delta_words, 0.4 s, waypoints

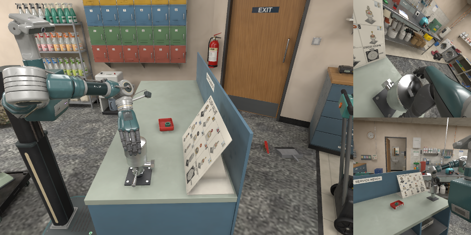R -174 466 670, 0 100 -1, 35 -1 -94, 96, tips 15 -17 120, 21 112 121, 4 112 123, -12 112 119, -28 110 98. Base. Camera 648, 0 46 89, 100 1 0

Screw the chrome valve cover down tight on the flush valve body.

R ccw 49t500500500i500500500m500500500r500499500l500499501 B500500500
